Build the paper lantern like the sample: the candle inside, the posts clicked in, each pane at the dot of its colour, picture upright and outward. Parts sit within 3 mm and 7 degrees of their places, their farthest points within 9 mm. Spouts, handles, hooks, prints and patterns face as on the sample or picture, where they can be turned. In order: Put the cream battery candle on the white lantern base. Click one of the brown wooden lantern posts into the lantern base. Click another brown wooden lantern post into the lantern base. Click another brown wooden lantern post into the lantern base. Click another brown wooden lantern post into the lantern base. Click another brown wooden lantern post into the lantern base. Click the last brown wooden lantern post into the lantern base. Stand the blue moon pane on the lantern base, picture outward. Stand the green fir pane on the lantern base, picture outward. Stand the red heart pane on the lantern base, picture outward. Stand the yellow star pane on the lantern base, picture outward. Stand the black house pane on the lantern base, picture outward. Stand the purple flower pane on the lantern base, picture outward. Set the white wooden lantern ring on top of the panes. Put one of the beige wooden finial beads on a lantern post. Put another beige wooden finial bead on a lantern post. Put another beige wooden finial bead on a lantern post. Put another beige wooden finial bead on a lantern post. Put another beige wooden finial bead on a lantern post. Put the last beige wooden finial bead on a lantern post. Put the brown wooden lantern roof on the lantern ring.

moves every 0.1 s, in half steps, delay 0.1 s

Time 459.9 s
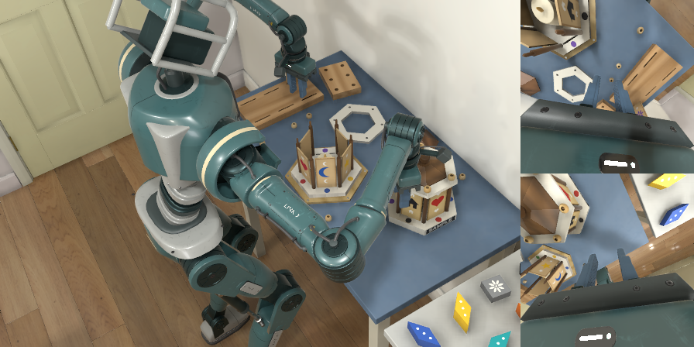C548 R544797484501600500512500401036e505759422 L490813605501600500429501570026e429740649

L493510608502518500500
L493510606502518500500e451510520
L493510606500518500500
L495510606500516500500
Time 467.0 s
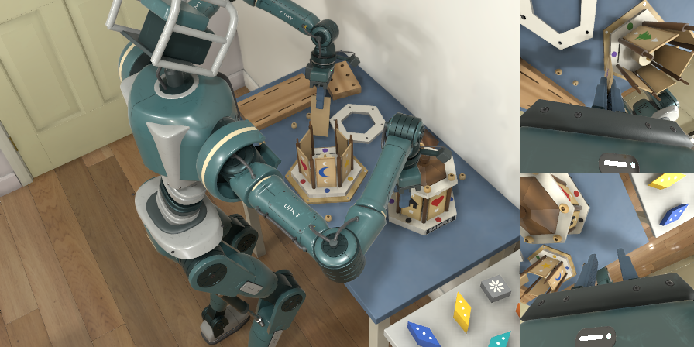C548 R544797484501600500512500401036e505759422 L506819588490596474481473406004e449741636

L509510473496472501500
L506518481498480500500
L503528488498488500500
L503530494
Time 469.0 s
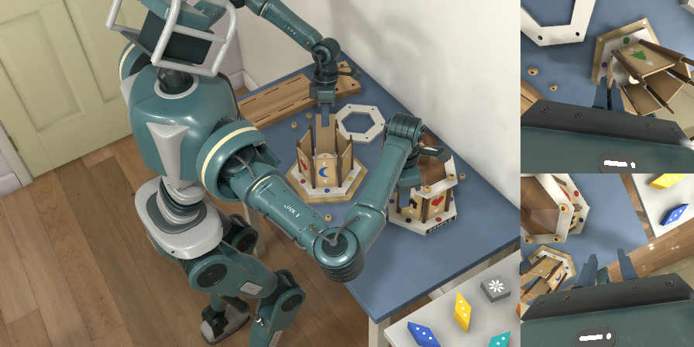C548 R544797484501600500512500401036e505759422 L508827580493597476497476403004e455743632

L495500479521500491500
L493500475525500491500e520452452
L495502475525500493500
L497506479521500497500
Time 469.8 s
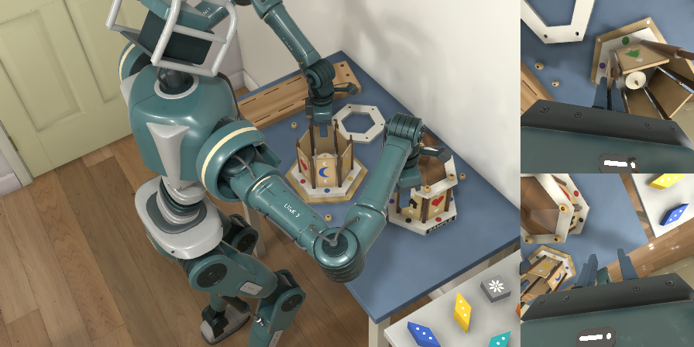C548 R544797484501600500512500401036e505759422 L506830573500600500496500400004e461733617

L500502500
hold
hold
hold
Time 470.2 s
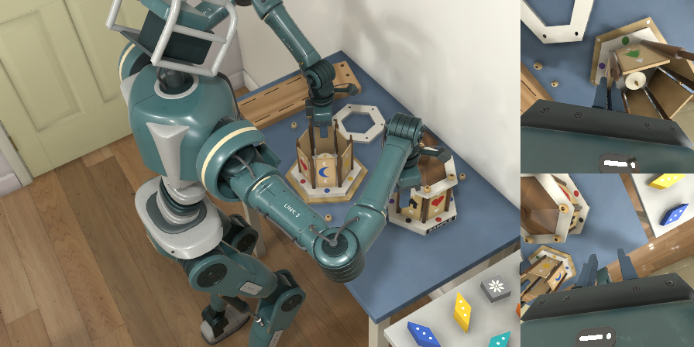C548 R544797484501600500512500401036e505759422 L506830573500600500496500400004e461734617

L500500500500500500522
hold
hold
hold
hold
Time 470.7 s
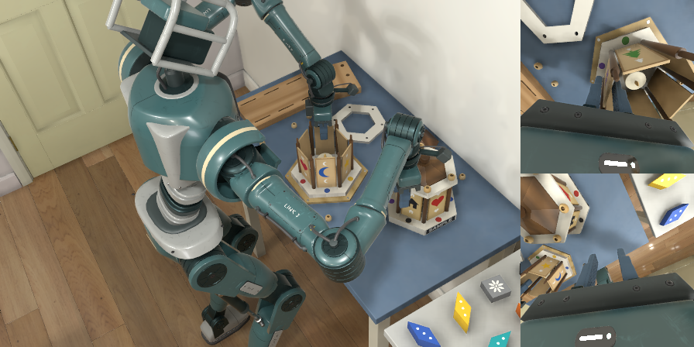C548 R544797484501600500512500401036e505759422 L506830573500600500496500400026e461734617

hold
L500492500
L500476500
L500454500
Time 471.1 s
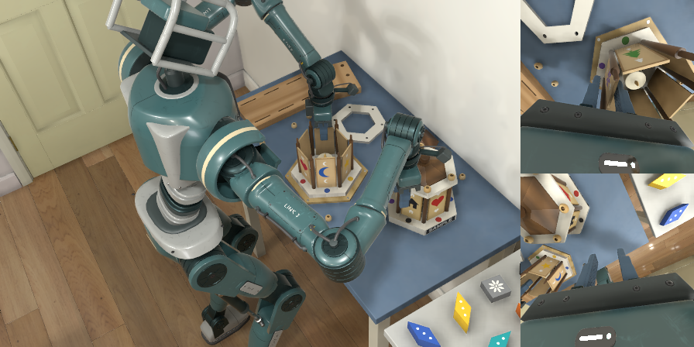C548 R544797484501600500512500401036e505759422 L506829573500600500496500400026e461732618

L502432502
L511424509500502500500
L524430519500508500500
L542448534500512500500
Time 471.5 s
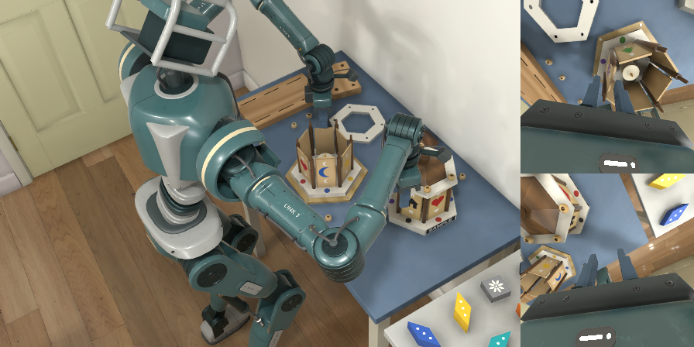C548 R544797484501600500512500401036e505759422 L508814574501600500495500400026e456726620

L561474548500516500500
L570502555502520500528
L570526555502520500500
L559554546500516500500
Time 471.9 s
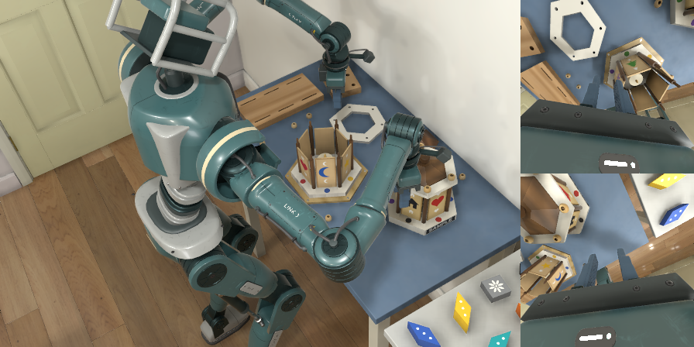C548 R544797484501600500512500401036e505759422 L521810585500600500482500402033e460734620

L542578534500512498500
L526596519500508498500e523560491
L513602508e522554485
L504600502e518552486
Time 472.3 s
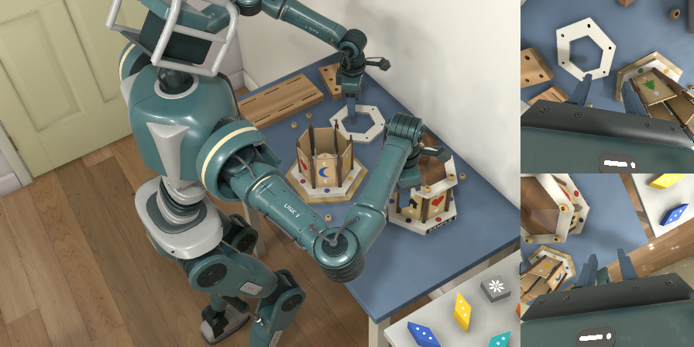C548 R544797484501600500512500401036e505759422 L529828591500600500474500403054e465747618

L500590500e513552490
L500574500e507548495
L500550500
L500528500
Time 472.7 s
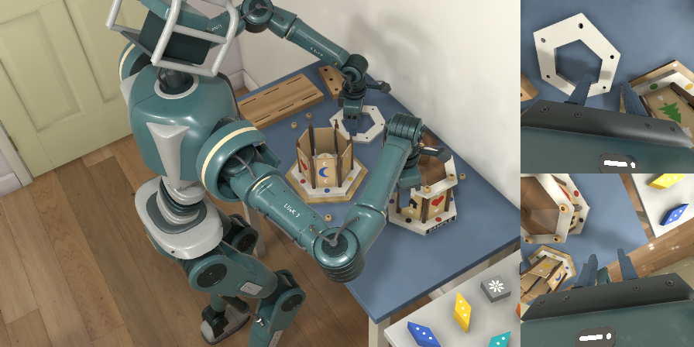C548 R544797484501600500512500401036e505758422 L529846591500600500474500403054e467757616

L500512500
L500502500
hold
hold
hold
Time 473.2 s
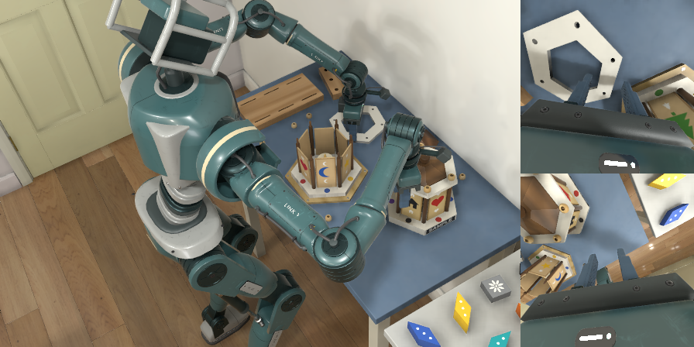C548 R544797484501600500512500401036e505758422 L529848591501600500474500403054e467758616

L500512500
L500526500
L498530500
L498524498
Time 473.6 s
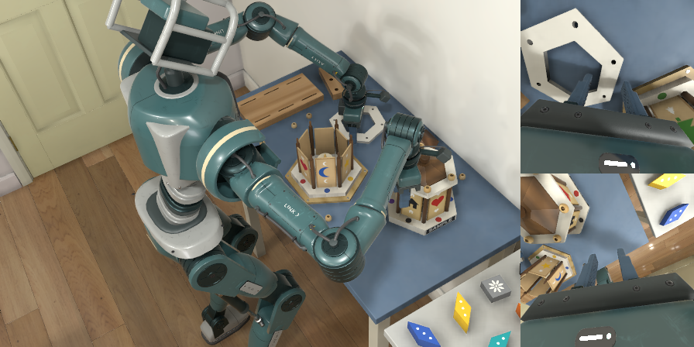C548 R544797484501600500512500401036e505758422 L529853591501600500474500403054e468761615

L500514498
hold
hold
L500500502502502498465
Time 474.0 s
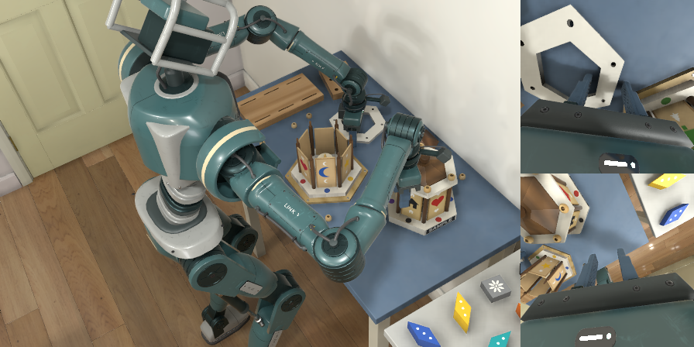C548 R544797484501600500512500401036e505758422 L529854591501600500474500403054e468763615

hold
L500500500500500500500
hold
hold
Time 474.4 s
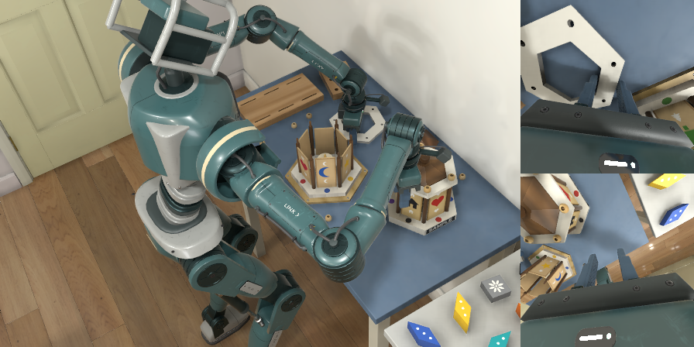C548 R544797484501600500512500401036e505758422 L529854591501600501474501404031e468762615

hold
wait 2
L500482500
L500460500
L500434500
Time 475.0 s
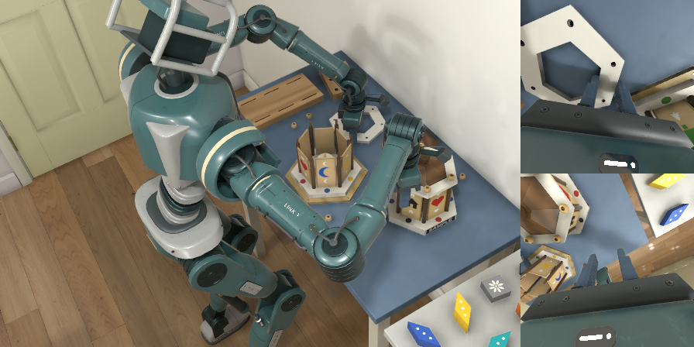C548 R544797484501600500512500401036e505758422 L529852591501600501474501404030e467759616

L500414500
L500400502
L498394498
L495394489500498500500
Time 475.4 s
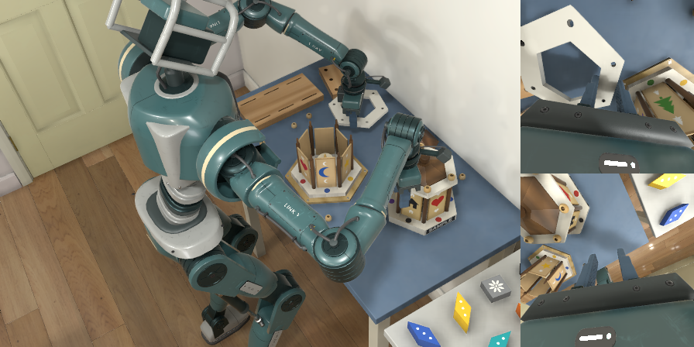C548 R544797484501600500512500401036e505758422 L529832591501600501474501404030e464746619

L491398479500496500500
L479410457500494502500e486436486
L470428436500492502500
L462454419500490500500
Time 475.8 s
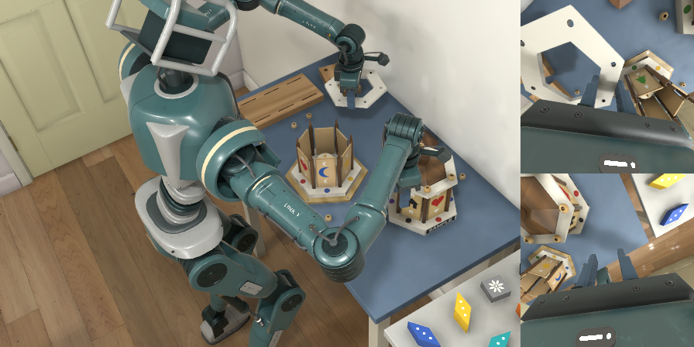C548 R544797484501600500512500401036e505759422 L526811584501600500477501403030e461733616

L455476408500488500500
L452492401500488502500
L454498402498488500500
L456500404498488500500
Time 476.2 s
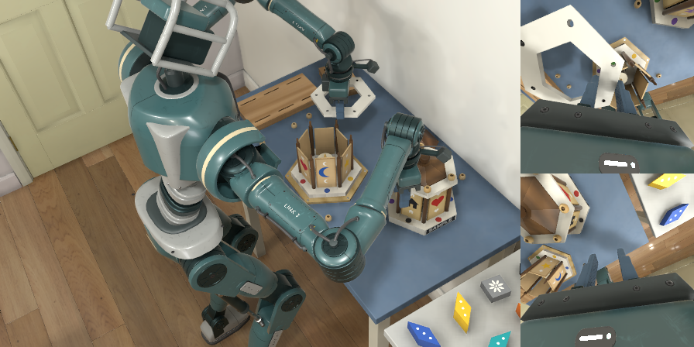C548 R544797484501600500512500401036e505759422 L516807564501600500486500401030e462726609

L455502408500486500500
L462510421500488500500
L471518440500492500500
L484526466
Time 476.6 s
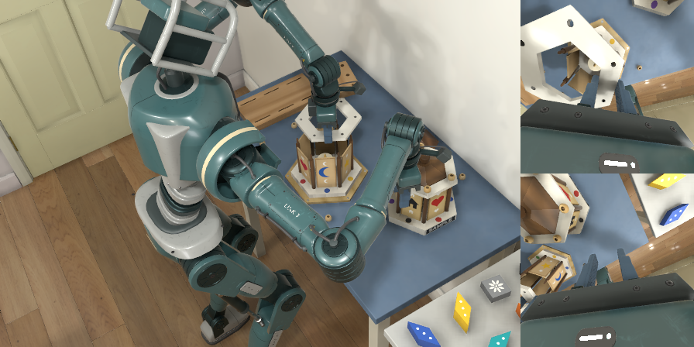C548 R544797484501600500512500401036e505759422 L506808545501600500495500400030e464724599

L494530485
L499520496
L500506500
hold
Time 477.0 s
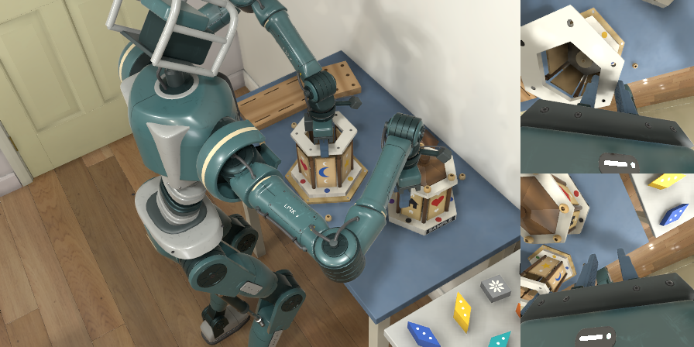C548 R544797484501600500512500401036e505759422 L505813542501600500496500400030e465725597

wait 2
L500504502
L500510502
L500512500
L500510500
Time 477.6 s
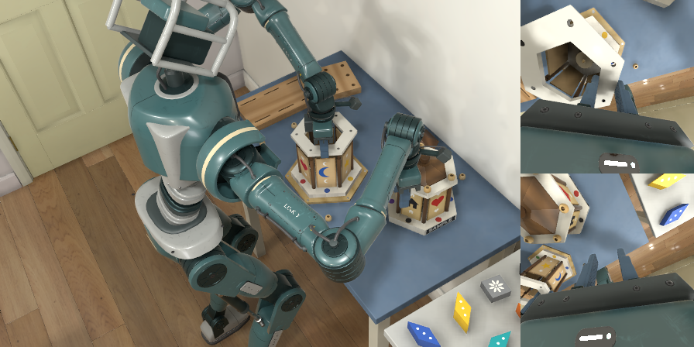C548 R544797484501600500512500401036e505759422 L505814542501600500496500400030e466726597

L500510500
L500512500
L500512500
L500510500e503500492
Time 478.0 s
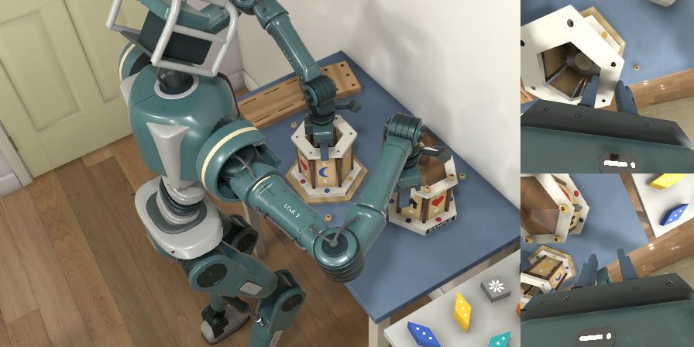C548 R544797484501600500512500401036e505759422 L505817542501600500496500400030e466727597

L500510500e503500492
L500510500
L500510500
L500510500
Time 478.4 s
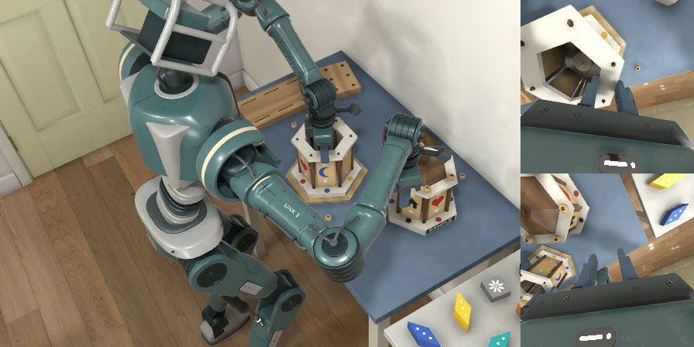C548 R544797484501600500512500401036e505758422 L505819542501600500496500400030e467728596

L500508500
hold
L500502500500500502500
hold
hold
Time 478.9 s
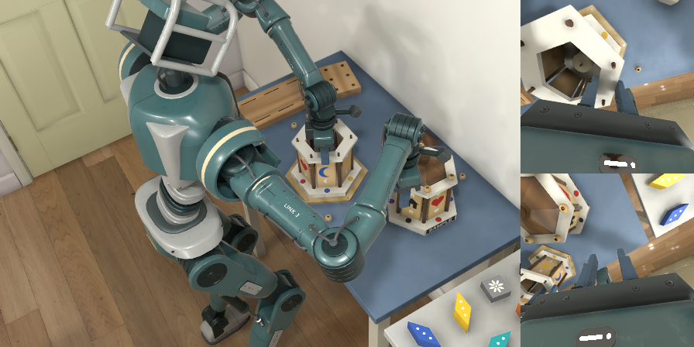C548 R544797484501600500512500401036e505758422 L505820542501600500496500400030e467728595

L500502500500500500523
hold
hold
hold
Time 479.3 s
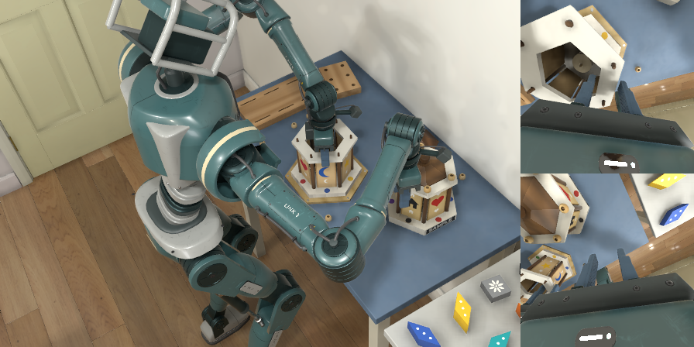C548 R544797484501600500512500401036e505758422 L505821542501600500496500400050e467728595

hold
hold
hold
L500488500
L498470500
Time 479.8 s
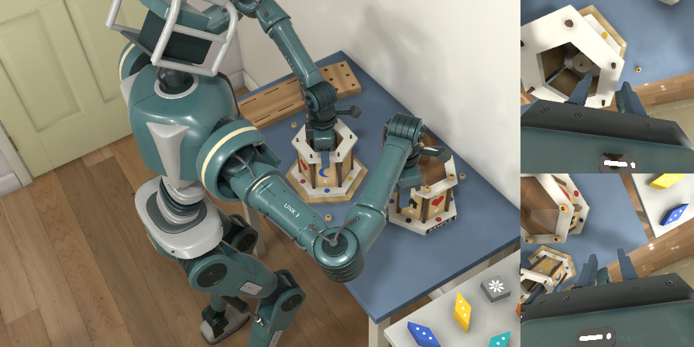C548 R544797484501600500512500401036e505758422 L505820542501600500496500400053e467728595

L495448505
L490434513500502500500
L476442527500506502500
L463460542500510502500
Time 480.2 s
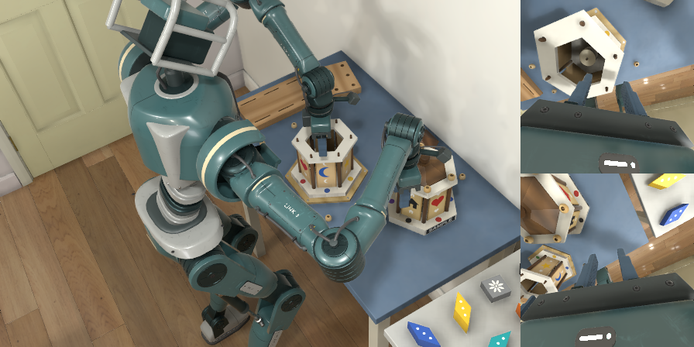C548 R544797484501600500512500401036e505758422 L502807545501600500494500400053e462721600

L451486556500514500500
L439510567500516500483
L432524574500516500500
L432528574500516502500e454492565
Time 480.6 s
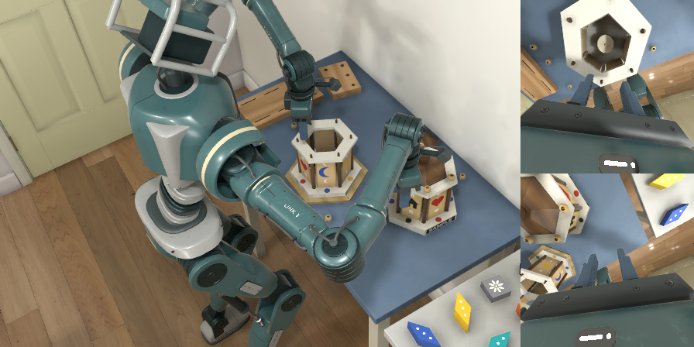C548 R544797484501600500512500401036e505758422 L490808559501600500482500402040e453717615

L432530574500516502500
L434530574500516500500
L434530572500516500500
L434532572500518502500
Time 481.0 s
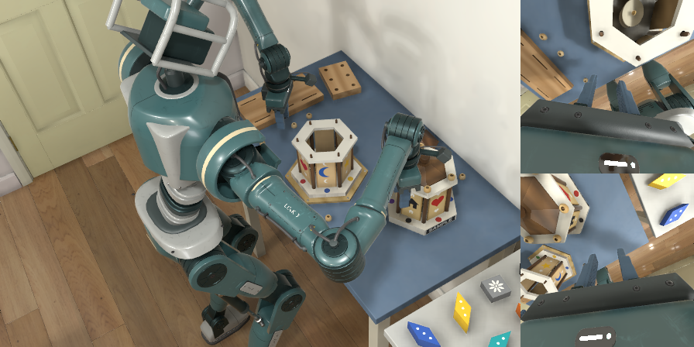C548 R544797484501600500512500401036e505759422 L475815576501600499470500405036e442718629

L439542567500516502500
L444556562502514500500e461540558
L453572551502512500500e474576563
L465586538500508500500e482606564
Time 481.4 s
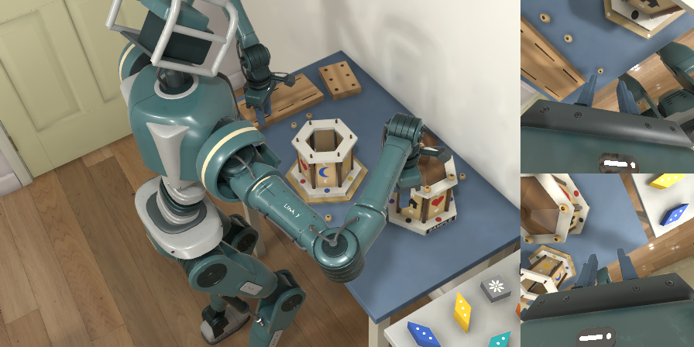C548 R544797484501600500512500401036e505759422 L463827589501600500460500408036e433728642

L479588524500506500500e492612549
L490582513e500604528
L498566504e500586518
L500544500e494564513
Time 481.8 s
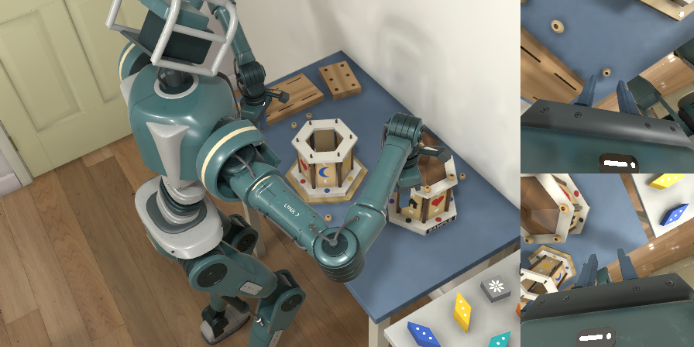C548 R544797484501600500512500401036e505759422 L460845593500600500457500410036e432750650

L500522500e495536505
Le498514502
hold
hold
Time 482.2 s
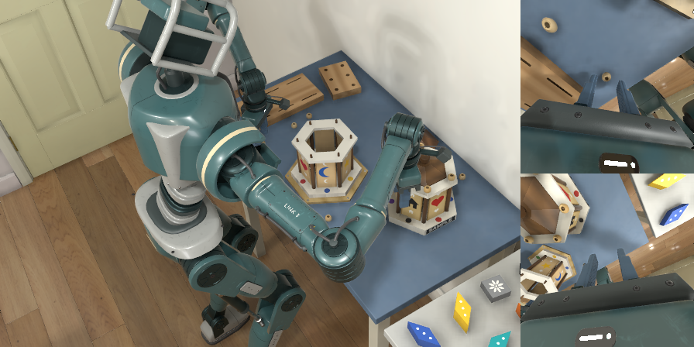C548 R544797484501600500512500401036e505758422 L460847593501600500457500410036e431755651

L500516502e496520503
L501530504e491540507
L500534502e494540503
L500528500e502524498
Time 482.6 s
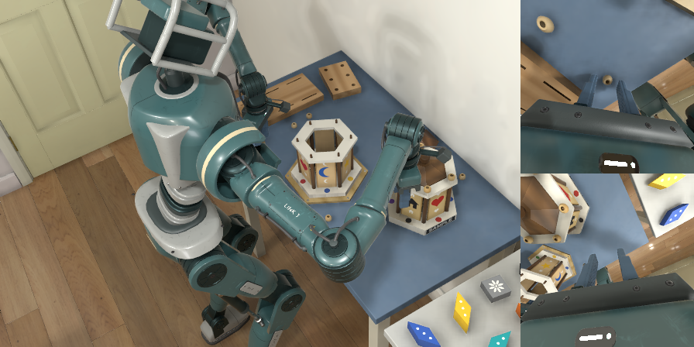C548 R544797484501600500512500401036e505759422 L460853593501600500458500409036e430761652

L500516500
hold
hold
L500500500500500500472
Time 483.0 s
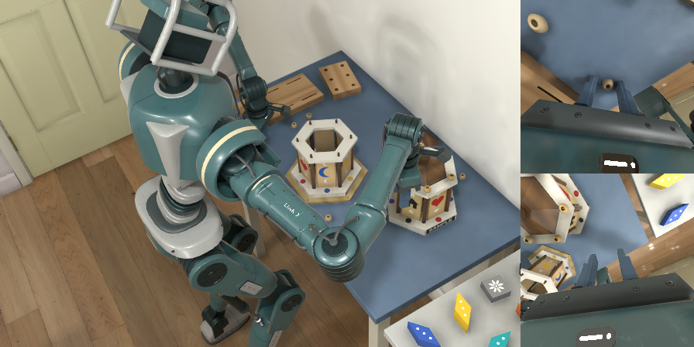C548 R544797484501600500512500401036e505758422 L460855593501600500457500410036e431763652

hold
hold
hold
hold
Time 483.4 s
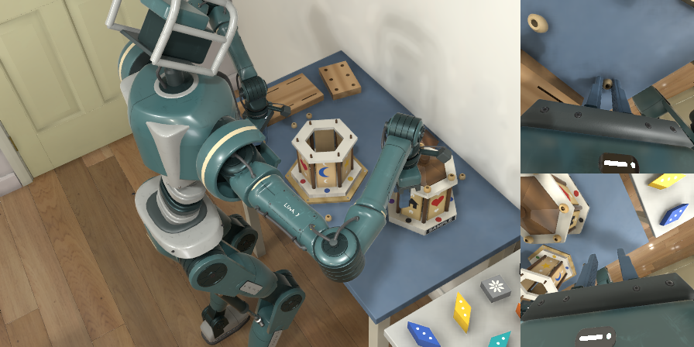C548 R544797484501600500512500401036e505758422 L460855593501600500457500410017e431763652

hold
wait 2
L500486500
L500468498
L502446498
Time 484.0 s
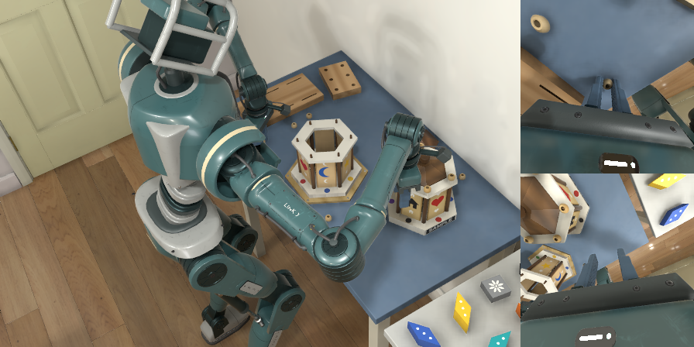C548 R544797484501600500512500401036e505758422 L460853593501600500458500409017e430762652

L504430499
L515418494
L526414487e507442491
L537416478
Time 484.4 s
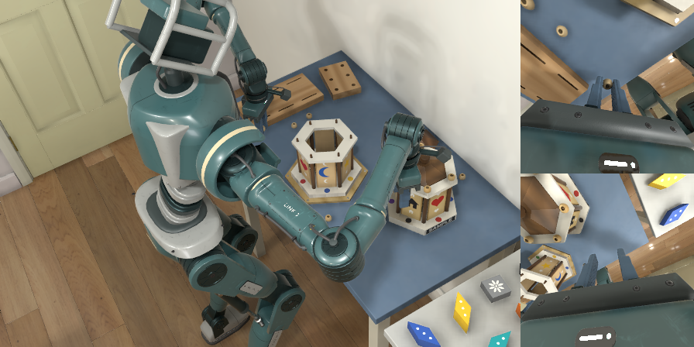C548 R544797484501600500512500401036e505758422 L463834592501600500458500409017e429750652

L548422474
L560434469
L569444464
L575452461
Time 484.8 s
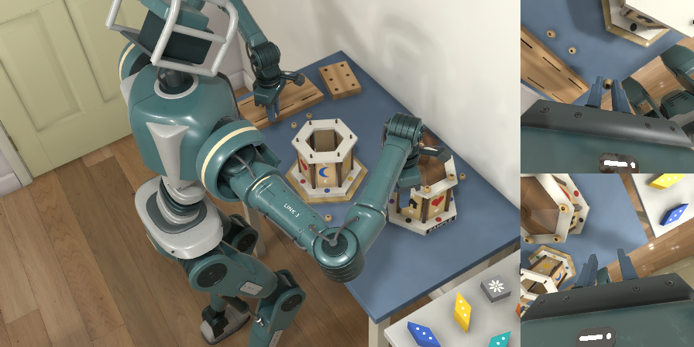C548 R544797484501600500512500401036e505759422 L476819585500600500457500409017e438742646

L576458459500500498500
L571462461e550480454
L567468466
L554484472
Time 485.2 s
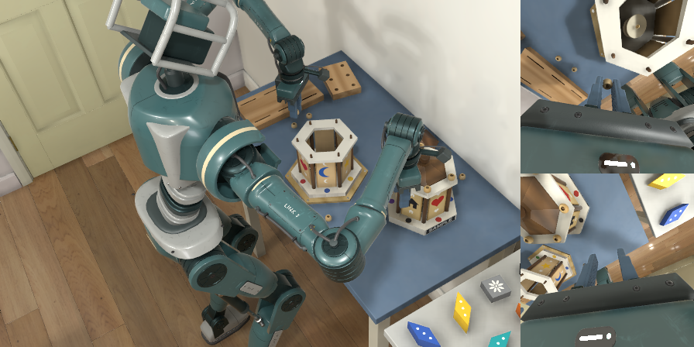C548 R544797484501600500512500401036e505759422 L492810576501600500457500410017e449738636

L539502481
L522516489
L511522495
L502516498
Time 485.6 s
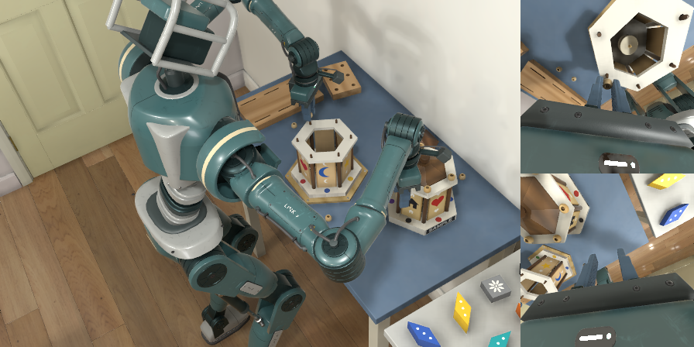C548 R544797484501600500512500401036e505759422 L497812573501600500457500409017e453740632

L500506500
hold
hold
L500504502
L500508504
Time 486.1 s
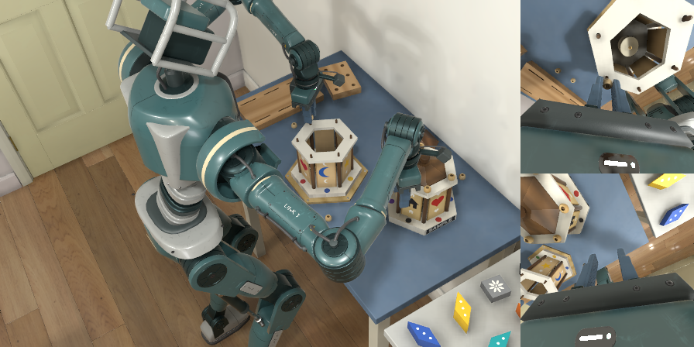C548 R544797484501600500512500401036e505759422 L497813573501600500458500409017e453741632

L500512502
L500514500
L500516500
L500516500
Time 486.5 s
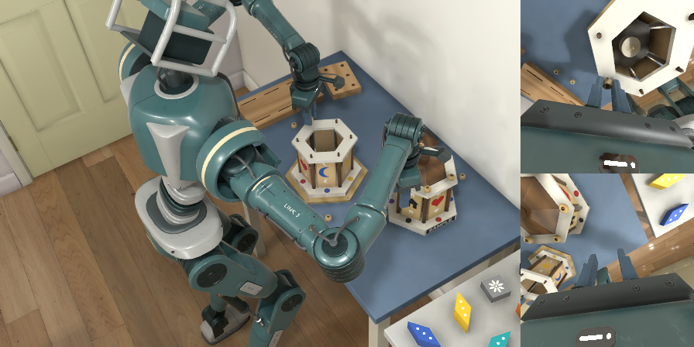C548 R544797484501600500512500401036e505759422 L497816573501600500458500409017e454742632

L500520500
L500520500
L500514502
hold
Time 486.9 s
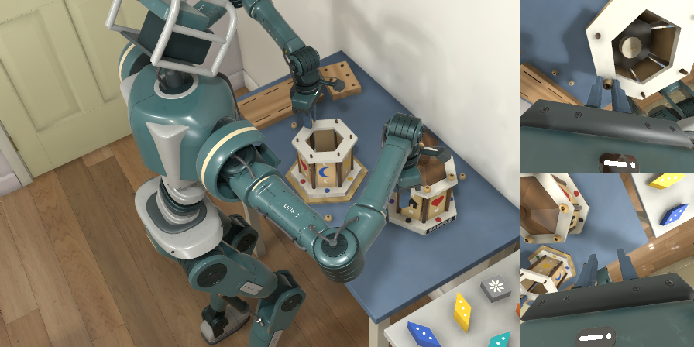C548 R544797484501600500512500401036e505759422 L497818573501600500458500409017e454743632

hold
L500506502
L500502502502500502519
hold
L500500500500500500500
hold
